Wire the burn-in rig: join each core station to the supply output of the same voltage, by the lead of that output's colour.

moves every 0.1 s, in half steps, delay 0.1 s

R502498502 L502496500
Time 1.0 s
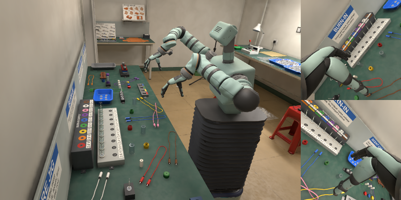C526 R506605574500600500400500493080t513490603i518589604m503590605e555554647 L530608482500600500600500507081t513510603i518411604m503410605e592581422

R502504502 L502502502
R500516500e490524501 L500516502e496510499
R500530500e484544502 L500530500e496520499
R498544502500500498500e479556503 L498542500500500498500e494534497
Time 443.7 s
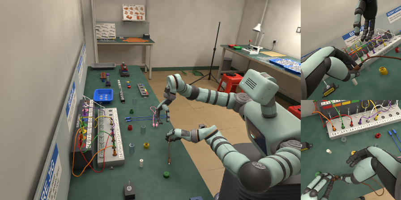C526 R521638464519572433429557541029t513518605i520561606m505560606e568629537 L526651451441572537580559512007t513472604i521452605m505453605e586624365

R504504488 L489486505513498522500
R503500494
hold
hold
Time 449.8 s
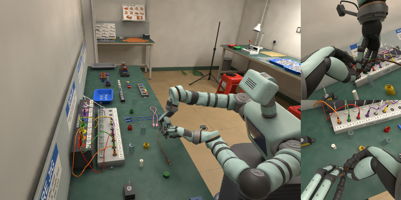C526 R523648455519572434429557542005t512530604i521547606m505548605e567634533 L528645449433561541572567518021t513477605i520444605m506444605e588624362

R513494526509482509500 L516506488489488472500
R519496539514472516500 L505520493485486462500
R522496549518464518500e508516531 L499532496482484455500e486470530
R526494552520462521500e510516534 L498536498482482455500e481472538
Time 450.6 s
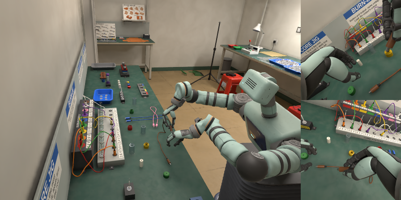C526 R531648474522591464405528512004t512530605i521547606m506548605e571637549 L531658444473596511594523527021t513477605i520444605m506444605e583613374

R525496543518466516500 L499532496485486462500
R518496531515476512500 L499522496489490472500
R512496518509486507500 L500512498494492483500
R507496507504492502500 L500504498497496492500
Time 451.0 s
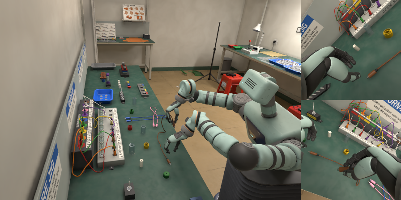C526 R535648483518596480402516493004t512530605i522547606m506548605e574639555 L531665443498600501594502534021t513477605i520444605m506444605e580613381

hold
hold
R502496498
hold
hold
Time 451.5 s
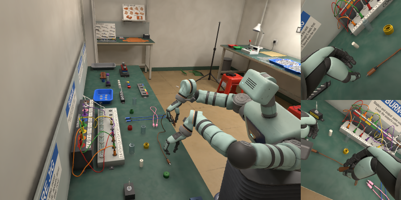C526 R536648484518597481402516491004t512530605i522547606m506548605e574639555 L530665443500600500594500535021t513477605i520444605m506444605e580613381

R502496498
hold
R502496498
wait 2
L501506504
L499518508498502500500
L498534512
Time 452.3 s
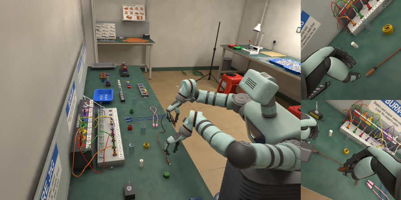C526 R536648484518597481402516491004t512530605i522547606m506548605e574639555 L530667443500600499594500535021t513477605i520444605m506444605e579614382

L496546514
L499550510500502500500
L501548504
Ri497490496 L502538500
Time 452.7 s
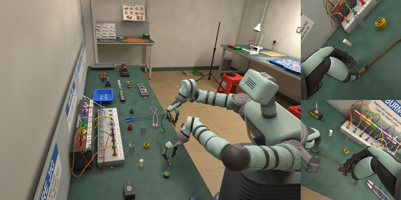C526 R536648484518597481402516491004t512530605i522547606m506548605e574639555 L529679446501600499594500534021t513477605i520444605m506444605e577620384

L502526498
L502516498
L502508500
hold
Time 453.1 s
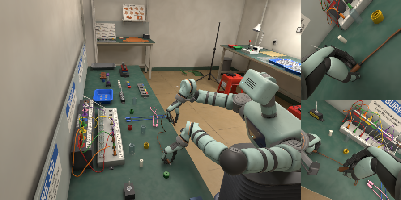C526 R536648484518597481402516491004t512530605i522546606m506548605e574639555 L529683446501600499594500533021t513477605i520444605m506444605e577623385

hold
L502498498
Lt500496500i500502500m500503500
Rt504513495 Lt500494500i500504500m500505500
Lt500494500i500504500m500505500
Lt500493499i500505500m500505500
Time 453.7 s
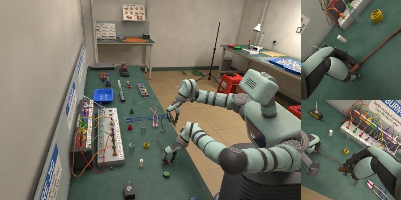C526 R536648484518597481402516491004t513530605i522546606m506548605e574639555 L529683446501600499594500533015t513474605i520446605m506447605e577623385

Lt500493499i500505500m500506500
Lt500497499i500505500m500501499
Lt500496499i499501500m499502499
Lt501490497i499503499m499505498
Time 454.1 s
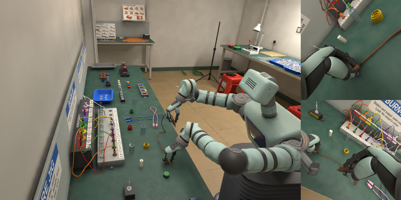C526 R536648484518597481402516491004t513530604i522546606m506547605e574639555 L529683446501600499594500534009t513472605i521450606m506450606e577623385

Lt501484494i498506497m499508496
Lt502482493i498507497m500509496
Li499508497
hold
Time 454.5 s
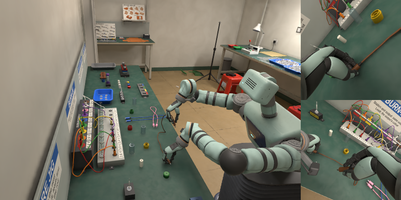C526 R536648484518597481402516491004t513530604i522546606m506547605e574639555 L529683446501600499594500533007t513470604i520450605m506451605e577623385

Lt501484494
R502490498502498502500 L502492500
R502484498503494504500 L502482500
R504474499505488507500 L504468501500500502500
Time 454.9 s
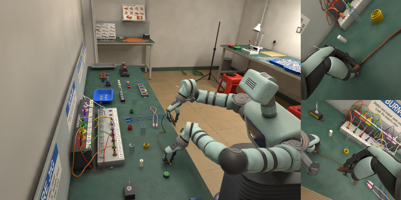C526 R536647484517597482402515490004t513530604i522546606m506547605e573638554 L529683446501600499594500534007t513470604i521450605m506451605e577623385

R506466499509484509500 L504454501500502502500
R506454499512478514500e492486483 L504434501499506504500
R506446497514474516500e491484479 L504418501499508508500
R507444495516472516500e491480477 L506404501500512512500
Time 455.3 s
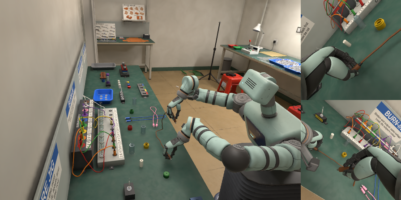C526 R536639484511599491403508477004t513530604i522546606m506547605e572633552 L529671446498600498595503531007t513470604i521450605m506451605e579615383

R506442497516470516500 L508394501500516514500
R506440497516470516500 L506388499498518516500
R506440497516470516500 L506384501498518516500
R506442499516470516500 L508382501500520518500
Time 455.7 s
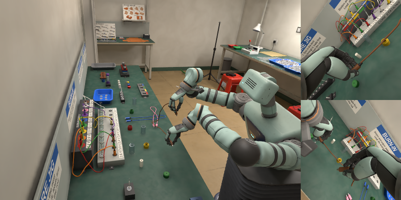C526 R536627483499600505410501456004t513530604i522546606m506547605e571627548 L530648446486599499597514519007t513470604i521450605m506451605e584605379

R506444499516472518500e493484475 L508382501500520518500
R508444499516472518500e493488475 L510384499500518518500
R513444506516470516500e501478492 L513390496500518516500
R524448517518468516500e509472511 L520400484498516514500
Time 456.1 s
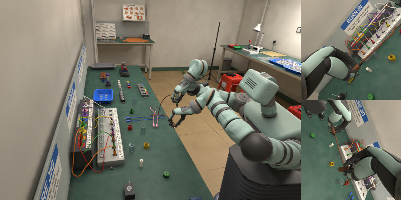C526 R537615484484597515423497437004t513530604i522546606m506547605e571621545 L531623446473596501596527504007t513470604i521450605m506451605e589598375

R534454531518470518500 L530412472498512512500
R549462545516470518500 L542428457499508508500
R555468555516470516500 L549442448499506506500
R555476555515474512500e531488556 L547458448
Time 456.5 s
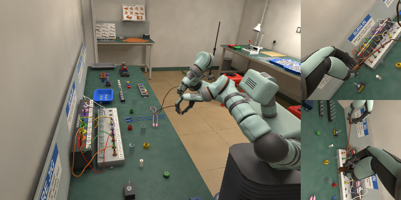C526 R545605492466592521440496420004t513530604i522546606m506547605e575617554 L538605438466594503594534496007t513470604i521451605m506451605e598594366

R550484551513480510500e531494554 L542472453
R536490537509486507500e521502537 L531482466
R523492523506490503500 L521488478
R511494511 L510494487
